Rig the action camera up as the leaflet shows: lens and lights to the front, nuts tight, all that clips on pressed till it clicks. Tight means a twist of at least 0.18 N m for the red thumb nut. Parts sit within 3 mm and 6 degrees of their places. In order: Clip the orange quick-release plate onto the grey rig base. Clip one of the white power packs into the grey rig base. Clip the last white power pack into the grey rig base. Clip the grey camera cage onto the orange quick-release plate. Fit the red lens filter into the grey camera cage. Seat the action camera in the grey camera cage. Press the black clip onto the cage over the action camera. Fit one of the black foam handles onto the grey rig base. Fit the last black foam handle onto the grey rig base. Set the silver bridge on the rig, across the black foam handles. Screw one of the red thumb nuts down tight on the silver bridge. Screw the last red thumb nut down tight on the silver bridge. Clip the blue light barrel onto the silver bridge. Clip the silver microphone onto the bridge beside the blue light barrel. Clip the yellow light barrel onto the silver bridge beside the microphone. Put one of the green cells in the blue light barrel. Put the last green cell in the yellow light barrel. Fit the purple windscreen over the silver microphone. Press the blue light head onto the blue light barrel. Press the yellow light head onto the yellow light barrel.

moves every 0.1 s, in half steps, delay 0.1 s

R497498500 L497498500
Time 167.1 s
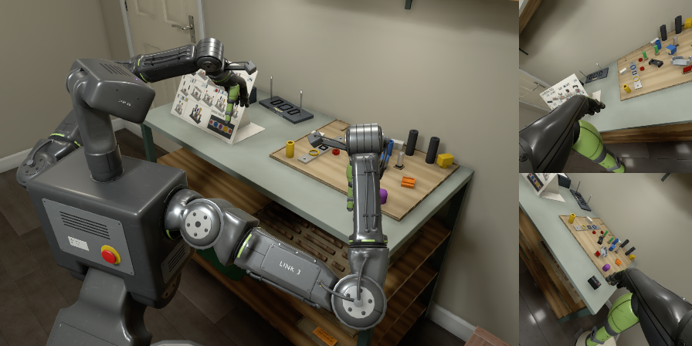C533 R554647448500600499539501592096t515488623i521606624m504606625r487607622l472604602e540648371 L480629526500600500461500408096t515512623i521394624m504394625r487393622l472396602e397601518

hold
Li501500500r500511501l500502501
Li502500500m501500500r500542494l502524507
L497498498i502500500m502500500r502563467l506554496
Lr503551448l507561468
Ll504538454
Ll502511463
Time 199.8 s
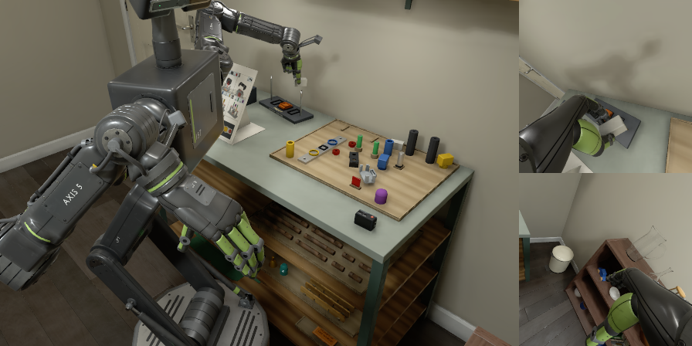C533 R481611363500600500596500473096t515488623i521606624m504606625r487607622l472604602e405615366 L535651649518598500505499400017t515468624i522435625m506436625r490457556l478459551e455583621

hold
Lt502464482l500499500
hold
hold
L496480510501496499500
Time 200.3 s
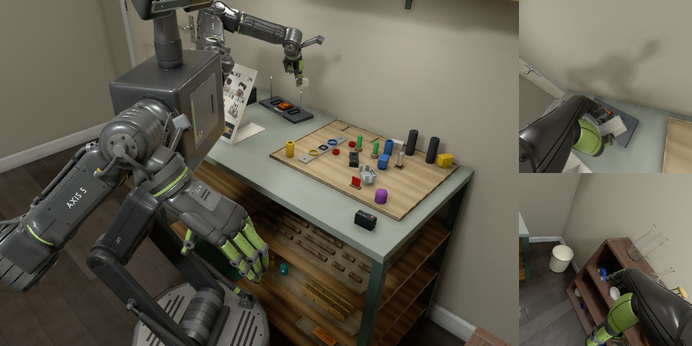C533 R483612362499600500596501473096t515488623i521606624m504606625r487607622l472604602e405614366 L536651647517598500504499400017t514468624i522435625m506435625r490457556l478458551e455583621

L491470522500490497500
L476504552499480499500
L461550581500472500500
L454574597500468500500
L451578599500466500500
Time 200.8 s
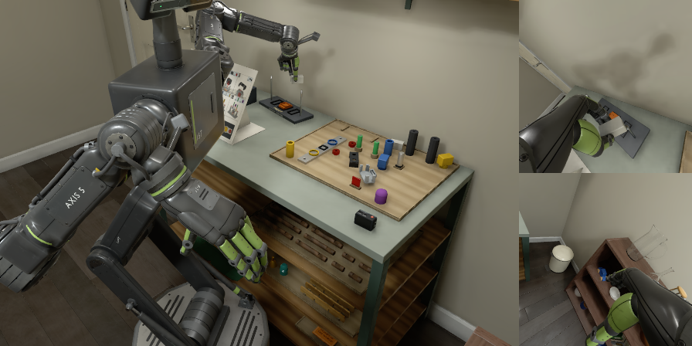C533 R483612362499600500596501473096t515488623i521606624m504606625r487607622l472604602e405614366 L531653658518598502518499402017t513468624i522436625m506435625r490457556l478458551e454583621

L453576598501466501500
L451576597501466501500
L453576592500466500500
L458570584500470500500
L474560558501478501500
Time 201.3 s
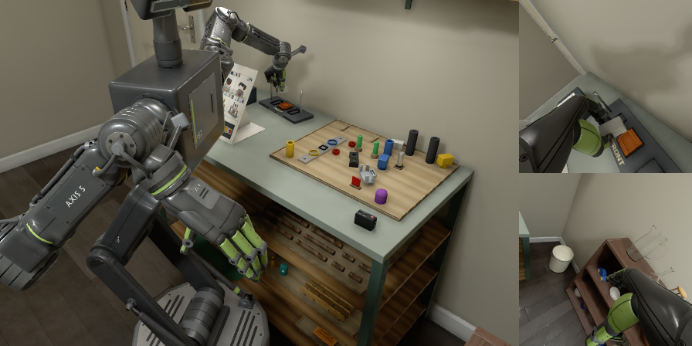C533 R483612362499600500596501473096t515488623i521606624m504606625r487607622l472604602e405614366 L517675686516598507548498412017t513468624i522436625m506435625r490457556l478458551e465591623

L487546529503488500500
L496526510t505463482
hold
hold
hold
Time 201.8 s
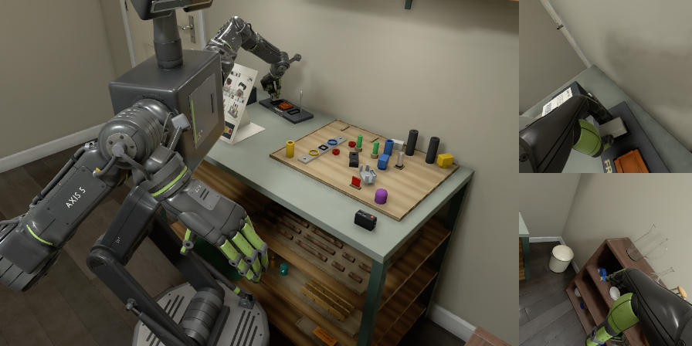C533 R483612362499600500596501473096t515488623i521606624m504606625r487607622l472604602e405614366 L514686694516598510557499418017t512469624i522437625m506436625r490457556l478458551e475597623

L497504503499494499500
L497508503499490499500t507462482i499518493
L499512501499490499500
L499514501
L499516504499498499500
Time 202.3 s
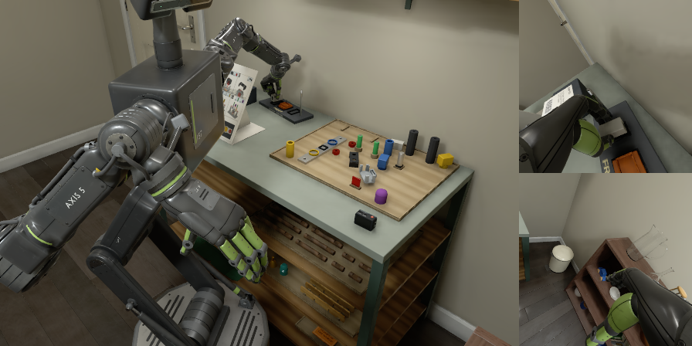C533 R483612362499600500596501473096t515488623i521606624m504606625r487607622l472604602e405614366 L514687694516598511562499421017t513469624i524437625m506436625r490457556l478458551e477599622

L499514504
Lt508462481i497517493
L497504503
hold
hold
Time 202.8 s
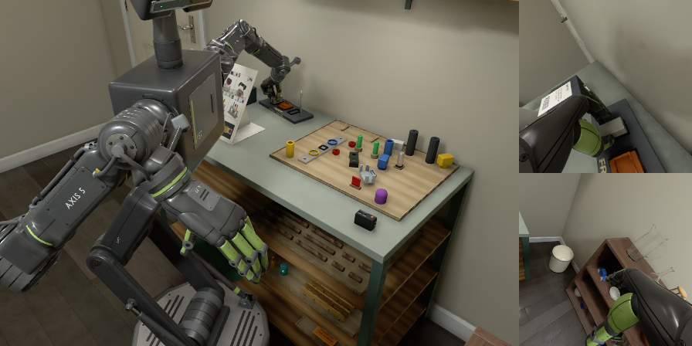C533 R483612362499600500596501473096t515488623i521606624m504606625r487607622l472604602e405614366 L514690694516598511563499422017t513469624i524437625m506436625r490457556l478458551e479600622

hold
L499506504
L499512504
L499516501
L500520503
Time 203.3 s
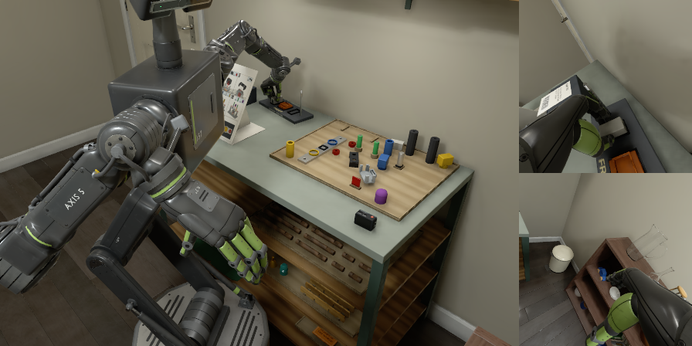C533 R483612361499600501596501473096t515488623i521606624m504606625r487607622l472604602e405614366 L514691694516598512563499422017t514469624i524437625m506436625r490457556l478458551e480601622

L500522503
L500524503
hold
hold
L500510503t504469487i497513495m499514494
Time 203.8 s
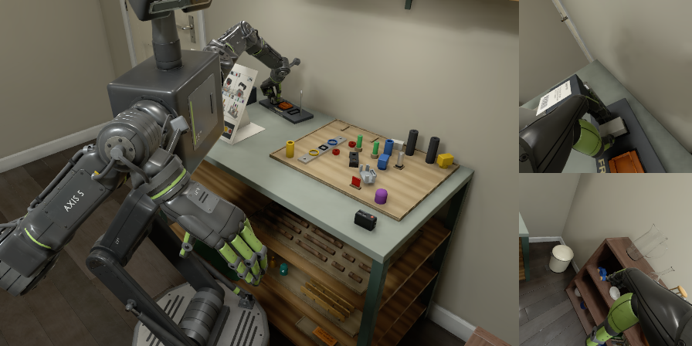C533 R483613361499600501596501473096t515488623i521606624m504606625r487607622l472604602e405614366 L514691694517598512563499422017t514470624i524438625m507436624r490457556l478458551e481601622

L500498503t501489497i499504499m500505499
L500496503t500501500i500499500m500499500
L499492501t501503500i501497500m500497500
L499472501t501504500i501494500m500495500
L501448499i501497500m500498500r500501502l500501501
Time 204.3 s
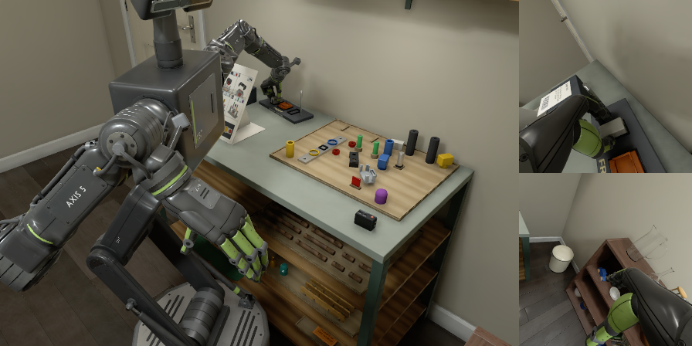C533 R483612362499600500596501473096t515488623i521606624m504606625r487607622l472604602e405614366 L514690694516598511563498422022t514472624i524436625m507434625r490457556l478458551e479600622

L510424477497506500500t500508500i501490500m500493500r500501504l500500502
L523418445497514500500t501506500i501487500m500496500l501502505
L538444412499522501500i500493500m500496500l500501503
L547474391500528500500i499499500r501502504l501502505
L554492381500530500500
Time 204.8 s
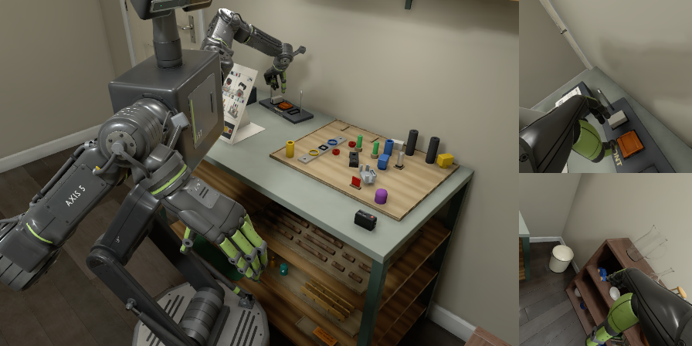C533 R483612362499600500596501473096t515488623i521606624m504606625r487607622l472604602e405614366 L519674680517598508553498415038t515480624i524425625m507427625r490458560l478460555e466591623

L555498379499530501500r500502503l501501503e487494499
L554500381499530501500r500500502
L556498380497530500500r500500502l500500501
L558500387497528500500
L567500390499530499500r500499501
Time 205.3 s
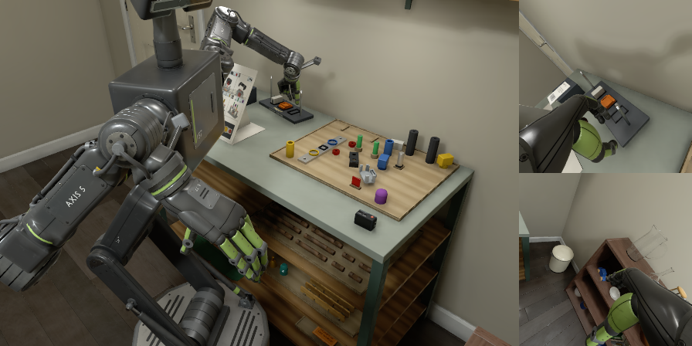C533 R483612362499600500596501473096t515488623i521606624m504606625r487607622l472604602e405614366 L534674648518598503528498404038t515480624i524426625m507427625r490460565l478461559e465589623

L575502395500530500500
L583502402499530501500
L591502410499530501500
L596502420500530500500
L603502427500530500500
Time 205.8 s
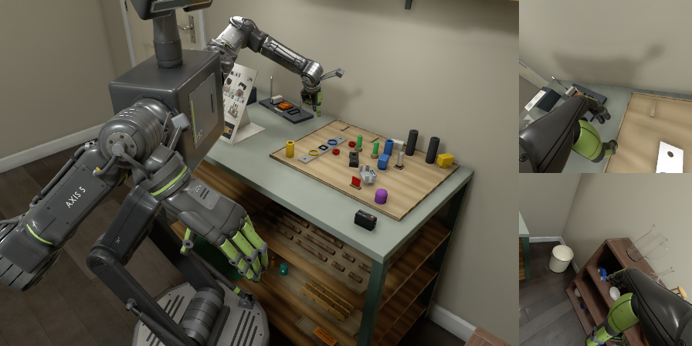C533 R483612362499600500596501473096t515488623i521606624m504606625r487607622l472604602e405614366 L556674621517598498500498400038t515480624i524426625m507427625r490460566l478461559e479597622

L608502434499530499500
L611500445499530499500
L617500450500530500500
L619502457501528499500e583536452
L619502460501528499500e580524446
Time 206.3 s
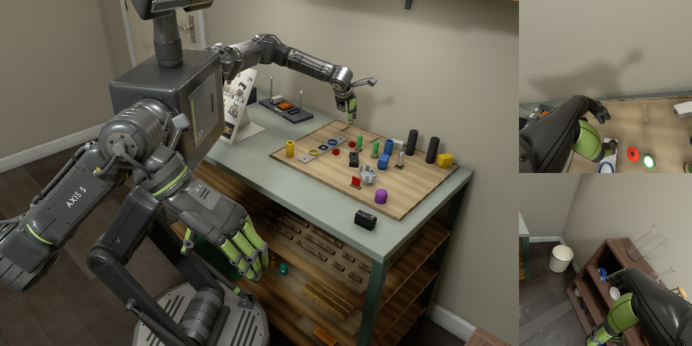C533 R483612362499600500596501473096t515488623i521606624m504606625r487607622l472604602e405614366 L586675605515599492472497404038t515480624i524426625m507427625r490460566l478461559e500610614

L620500462501528499500
L616502463500526500500
L609508465499526499500
L595516471500522497500
L557532482503514497500
